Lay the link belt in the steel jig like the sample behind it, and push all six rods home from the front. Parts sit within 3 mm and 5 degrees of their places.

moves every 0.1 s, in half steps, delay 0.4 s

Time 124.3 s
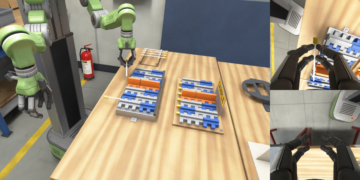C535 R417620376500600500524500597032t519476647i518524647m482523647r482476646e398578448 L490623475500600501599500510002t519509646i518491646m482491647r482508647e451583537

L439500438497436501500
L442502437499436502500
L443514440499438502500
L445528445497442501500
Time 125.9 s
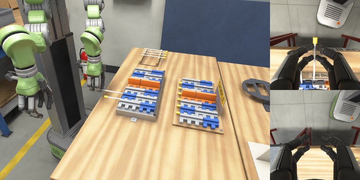C535 R417620376500600500524500597032t519476647i518524647m482523647r482476646e398577449 L457638439500600500523500597002t519508646i518491647m482491647r482508648e446589514

hold
hold
L499500502
hold
L501498503
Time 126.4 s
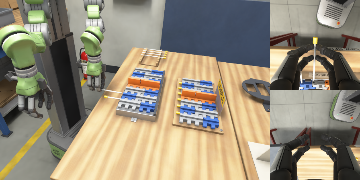C535 R417620376500600500524500597032t519476647i518524647m482523647r482476646e398577449 L458638439500600500523500597001t519508646i518491646m482491647r482508647e446589514

L504498502500498500500
L507498499
L514498498
L519498498
L521498497
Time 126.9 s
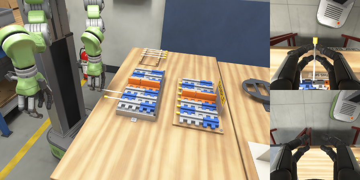C535 R417620376500600500524500597032t519476647i518524647m482523647r482476646e398577449 L458638439500600500523500597001t519508646i518491646m482491647r482508647e446589514

L517498497
hold
hold
hold
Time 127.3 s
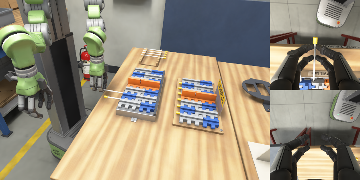C535 R417620376500600500524500597032t519476647i518524647m482523647r482476646e398577449 L461638438500600500523500597001t519508646i518491646m482491647r482508647e447588513

hold
hold
hold
L497498501
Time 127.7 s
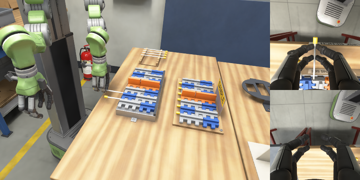C535 R417620376500600500524500597032t519476647i518524647m482523647r482476646e398577449 L463638437500600500523500597001t519508646i518491646m482491647r482508647e448588512

hold
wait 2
L518498500
L536498496
L544498493
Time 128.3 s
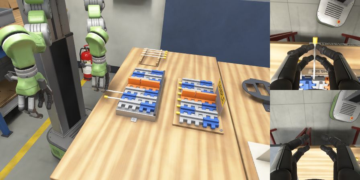C535 R417620376500600500524500597032t519476647i518524647m482523647r482476646e398577449 L463638437500600500523500597001t519508646i518491646m482491647r482508647e448588512

L547500492498500499500
L547498492
L546498494
L541498494
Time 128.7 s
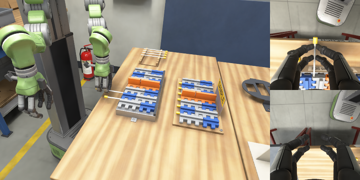C535 R417620376500600500524500597032t519476647i518524647m482523647r482476646e398577449 L468638436500600500523500597001t519508646i518491646m482491647r482508647e450587511

L535498493
L521498497
hold
hold
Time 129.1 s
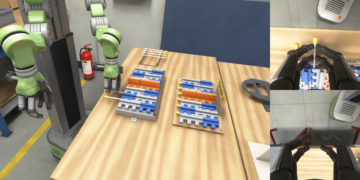C535 R417620376500600500524500597032t519476647i518524647m482523647r482476646e398577449 L478638434500600500523500597001t519508646i518491646m482491647r482508647e454585508

hold
Lt500498499i500503499m500504498r500496498
L496500503t500501500i500501500m500501500r500499500
Li500499500m500499500r500501500
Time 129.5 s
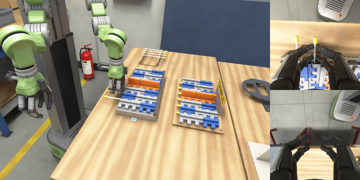C535 R417620376500600500524500597032t519476647i518524647m482523647r482476646e398577449 L482638433500600500523500597001t519508646i518491646m482491647r482508647e457583506

L498498504t500501500i500498500m500498500r500502500
Lt500502500i500497500m500498500r500502500
Lt500503500i500497500m500497500r500503500
Lt500508500i500492500m500492500r500509500
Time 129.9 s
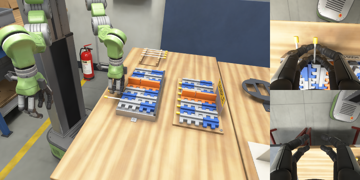C535 R417620376500600500524500597032t519476647i518524647m482523647r482476646e398577449 L482638433500600500523500597003t519510647i518490647m482490647r482509647e456583506

L496498503t500513500i500487500m500488500r500514500
L479498507i500489500m500489500
L458500513
L440500517
L430498519t500501500
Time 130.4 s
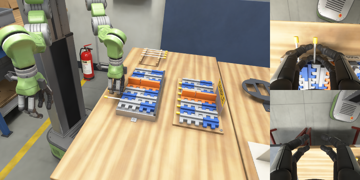C535 R417620376500600500524500597032t519476647i518524647m482523647r482476646e398577449 L482638433500600500523500597012t519514647i518486647m482486647r482513647e456583506

L433498518r500501499
L444500514
L465500498
L485500481
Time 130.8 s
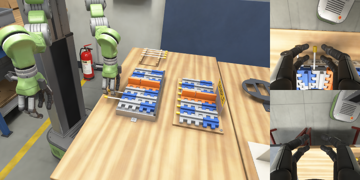C535 R417620376500600500524500597032t519476647i518524647m482523647r482476646e398577449 L473638435500600499523500597033t519524647i518475647m482475647r482524647e452586509

L493500474
L496498476499502502500
L510498485
L526496493
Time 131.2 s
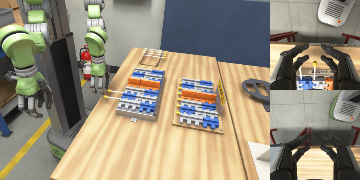C535 R417620377500600500524500597032t519476647i518524647m482523647r482476646e398577448 L462638437501600499522500597034t519525647i518475647m482475647r482525646e447588512

L537498494
L541498494
L541498494
L540498491
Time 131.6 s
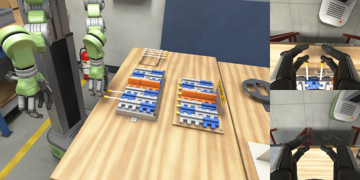C535 R417620376500600500524500597032t519476647i518524647m482523647r482476646e398577449 L462639431500600500523500597034t519525647i518475647m482475647r482525646e448585507

L537498494
L533498496
R498498504 L527498496
L519498498
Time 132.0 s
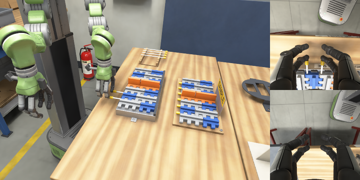C535 R417620376500600500524500597032t519476647i518524647m482523647r482476646e398577449 L470638429500600499523501597034t519525647i518475647m482475647r482525646e452583504

hold
L501498503
hold
hold
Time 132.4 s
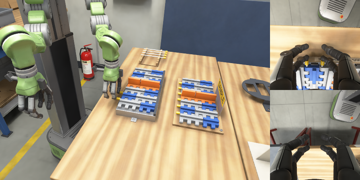C535 R417620376500600500524500597032t519476647i518524647m482523647r482476646e398577449 L478639428499600500523500597034t519525647i518475647m482475647r482525646e456580502

L491496504t500495500i500505500m500506499r500496500
L483490507
L487468507t500495500i500505500m500506500r500496500
L500444509501504498500t500496500i500504500m500504500r500496500
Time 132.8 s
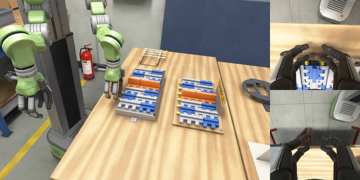C535 R417620376500600500524500597032t519476647i518524647m482523647r482476646e398577449 L479638427500600499523501597034t519525647i518475647m482475647r482525646e456580501

L515432528501522498500t500499500i500501500m500501500r500499500
L530432553500540500500t500496499i500506498m500505498r500495499
L540454572502554501500t500499500i500501500m500501500r500499500
L548476582502564501500t500498499i500503499m500503499r500498499
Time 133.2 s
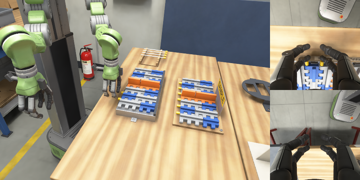C535 R417620376500600500524500597032t519476647i518524647m482523647r482476646e398577449 L477635428500600499523501597025t519520647i518479647m482480646r482522646e455580502

L551490586502568501500t500501501i500499501m500499501r500499501
L551498586503568499500
L551502586503568499500
L551500586503570499500
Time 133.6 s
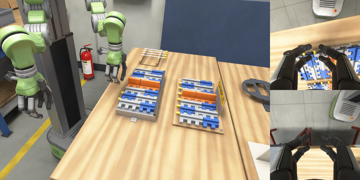C535 R417620376500600500524500597032t519476647i518524647m482523647r482476646e398577449 L483622437500600499548501587017t519517646i518484646m482484646r482518646e457580508

L551500586501570498500
L550500588501568498500
L550500588503568499500
L551500586503568499500
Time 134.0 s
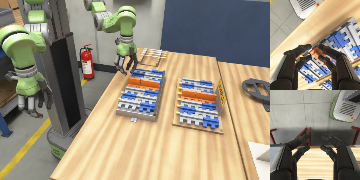C535 R417620376500600500524500597032t519476647i518524647m482523647r482476646e398577448 L494621456500600499585501552019t519518647i518483647m482483647r482518647e458581521

L549500585502568501500
L549500585501568498500
L550500583501568498500
L549500585503568499500
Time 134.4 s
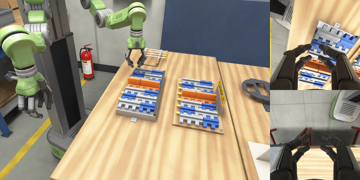C535 R417620376500600500524500597032t519476647i518524647m482523647r482476646e398577448 L505621474500600499600500503019t519518647i518482647m482483647r482517647e458579532

L549500585503566499500
L549500585500568500500
L550498583500568500500
L550498583501568498500
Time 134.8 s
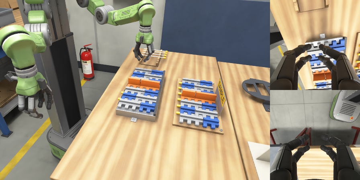C535 R417620376500600500524500597032t519476647i518524647m482523647r482476646e398577448 L517621493500600499588500453019t519518647i518482647m482483647r482517647e458577540

L548498582501568498500
L547502584501568498500
L548508582501566498500
L546518579501564498500
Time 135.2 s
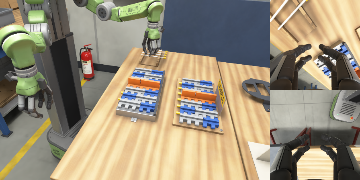C535 R417620376500600500524500597032t519476647i518524647m482523647r482476646e398577448 L528621511499600499553500415019t519518647i518482647m482483647r482517647e460573545

L538534563501552498500
L525548544501536498500
L513550524501520498500
L504544511
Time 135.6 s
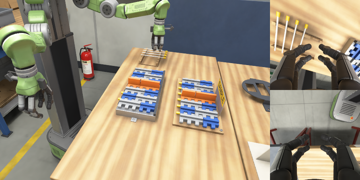C535 R417620376500600500524500597032t519476647i518524647m482523647r482476646e398577448 L539622529499600500505500400019t519518647i518482647m482483647r482517647e465569549

L499524502
hold
hold
hold
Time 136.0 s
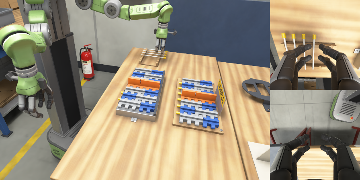C535 R417620377500600500524500597032t519476647i518524647m482523647r482476646e398577448 L545632539499600500476500403019t519518647i518482647m482483647r482517647e469571551

L497500501
hold
L496508503
L497522505500502500500
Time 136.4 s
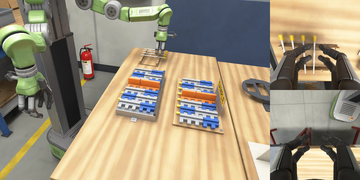C535 R417620377500600500524500597032t519476647i518524647m482523647r482476646e398577448 L545635540500600500475500403019t519518647i518482647m482483647r482517647e469573551

L497532505
L498532504
L499522502
hold
hold
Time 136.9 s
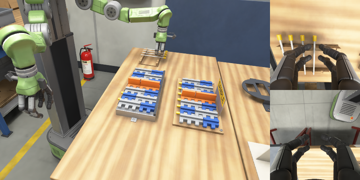C535 R417620377500600500524500597032t519476647i518524647m482523647r482476646e398577448 L545637540500600500475500403019t519518647i518482647m482483647r482517647e469574551

hold
Lt500496500i500503500m500503500r500497500
Lt500494500i500506500m500505500r500494500
Lt500494500m500505500
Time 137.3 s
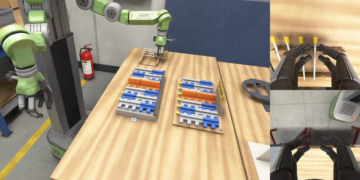C535 R417620377500600500524500597032t519476647i518524647m482523647r482476646e398577448 L545642540500600500475500403019t519518647i518482647m482483647r482517647e469575551

Lt500494500i500506500m500505500r500494500
Lt500494500i500506500m500505500r500494500
Lt500494500i500506500m500505500r500494500
Lt500499500i500501500m500505500r500494500
Lt500496498i500506497m500505498r500495498
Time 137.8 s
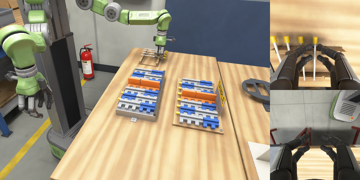C535 R417620377500600500524500597032t519476647i518524647m482523647r482476646e398577448 L545642540500600500475500403009t519512647i518487647m482487647r482513647e469575551

Lt500493496i500510495m500508496r500492495
Lr500492495
hold
L499494502
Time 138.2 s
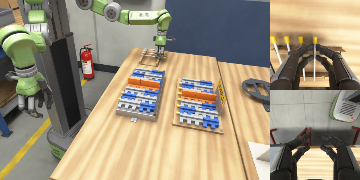C535 R417620377500600500524500597032t519476647i518524647m482523647r482476646e398577448 L545642540500600500475500403003t519508648i518490648m482490648r482509648e469575551

L497474501
L496448500500498500500
L488432487500488500500
L477428475499474502500
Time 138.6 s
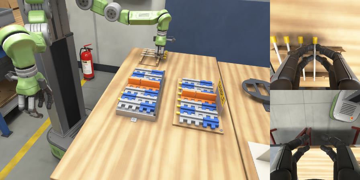C535 R417620377500600500524500597032t519476647i518524647m482523647r482476646e398577448 L545642540500600500475500403001t519508647i518491647m482491647r482508646e469575551

L462440456499456502500
L449460441500442500500
L444480434500436500500
L444494434499436502500
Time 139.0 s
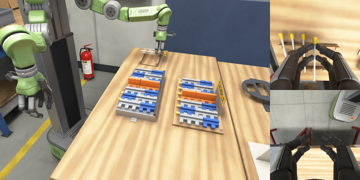C535 R417620377500600500524500597032t519476647i518524647m482523647r482476646e398577448 L544633539500600500478500402001t519508647i518491647m482491647r482508646e467572551

L444500434499436502500
L443500436499436502500
L443500436499434502500
L440500437499434502500
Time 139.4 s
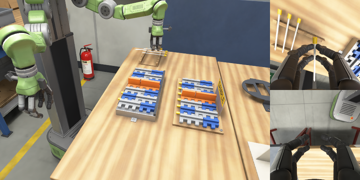C535 R417620377500600500524500597032t519476647i518524647m482523647r482476646e398577448 L534623527501600500518500402001t519508647i518491647m482491647r482508646e460572549

L440500437499436502500
L440500437499434502500
L441500439500434500500
L440500441500436500500
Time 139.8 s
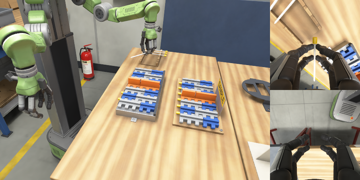C535 R417620376500600500524500597032t519476647i518524647m482523647r482476646e398577448 L522623512500600500563500422001t519507647i518491647m482491647r482508646e454576547

L438498440497436501500
L438498440497434501500
L437500442499434502500
L437500442499434502500e496504480
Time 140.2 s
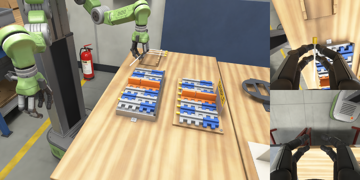C535 R417620376500600500524500597032t519476647i518524647m482523647r482476646e398577448 L508623498500600501592500462001t519507647i518491647m482491647r482508646e451580546

L437498442499436502500e495496479
L436498444499436502500e496498478
L435500443497434501500e495500475
L437500442498434499500e495500470
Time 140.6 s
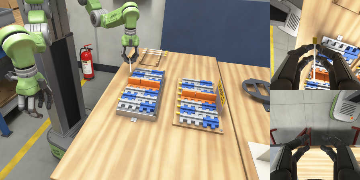C535 R417620376500600500524500597032t519476647i518524647m482523647r482476646e398577448 L495623484500600501599500511001t519507647i518491647m482491647r482508646e450583542

Re500498500 L437500442500434500500e496502464
L437502442499436502500
L440514445497438501500
L445526450497442501500
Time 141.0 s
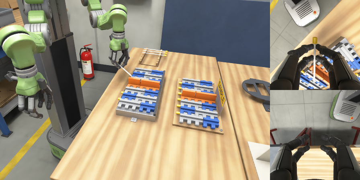C535 R417620376500600500524500597032t519476647i518524647m482523647r482476646e398577448 L481623471500600501582500557001t519507647i518491647m482491647r482508646e448583537

L458540463497456501500m500508496r500493498
L473550478497472501500
L488550492497486501500
L498542499497494501500
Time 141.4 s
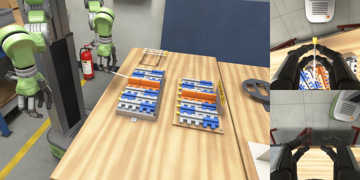C535 R417620376500600500524500597032t519476647i518524647m482523647r482476646e398577448 L467625457500600501546499589001t519507647i518491647m482491647r482508646e447584528

L501524503
hold
hold
L503500504500504500500
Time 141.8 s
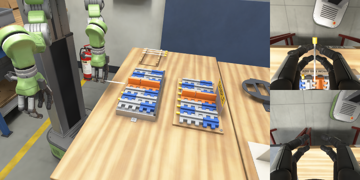C535 R417620376500600500524500597032t519476647i518524647m482523647r482476646e398577449 L460635451500600501524499597001t519507647i518491647m482491646r482508647e446590524

L505502503
L511500501
L519500498499502497500
L521498497
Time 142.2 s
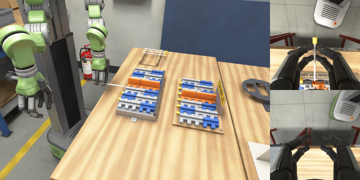C535 R417620376500600500524500597032t519476647i518524647m482523647r482476646e398577449 L460638451500600500523500597001t519507647i518491647m482491646r482508647e446591525

L521498497500500500500
hold
L504500502
hold
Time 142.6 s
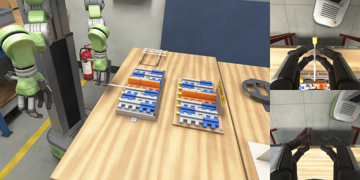C535 R417620376500600500524500597032t519476647i518524647m482523647r482476646e398577449 L463639450500600500525500597001t519507647i518491647m482491646r482508647e446591524

hold
L516498499
L534498495
L542498492
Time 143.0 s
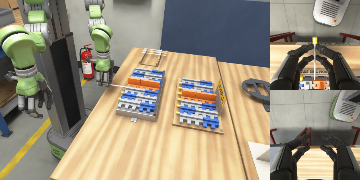C535 R417620376500600500524500597032t519476647i518524647m482523647r482476646e398577449 L466639450500600500525500597001t519507647i518491647m482491646r482508647e447591523

L544498493
L545498491
L545498491
L539498493498498499500
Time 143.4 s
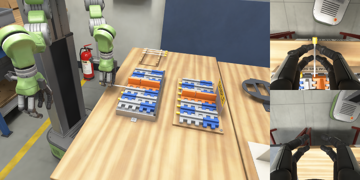C535 R417620376500600500524500597032t519476647i518524647m482523647r482476646e398577449 L471639449500600500525500597001t519507647i518491647m482491646r482508647e449590522

L534498495
L521498499
hold
hold
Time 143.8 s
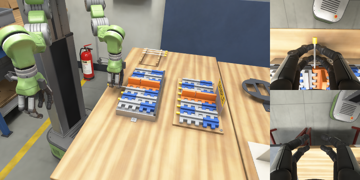C535 R417620376500600500524500597032t519476647i518524647m482523647r482476646e398577449 L481639446500600500525500597001t519507647i518491647m482491646r482508647e453588518

hold
L499496502t500497499i500505498m500504499r500496498
Lt500501500i500501500m500501500r500499500
Li500499500m500499500r500501500
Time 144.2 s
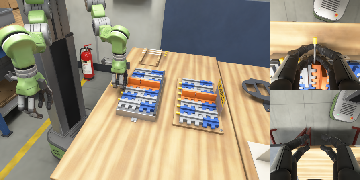C535 R417620376500600500524500597032t519476647i518524647m482523647r482476646e398577449 L485639446500600500524500597001t519508647i518491647m482491646r482508647e455587516

Lt500501500i500498500m500499500r500502500
Lt500502500i500498500m500498500r500502500
L499494502t500503500i500497500m500497500r500503500
L499472502t500508500i500493500m500492500r500508500
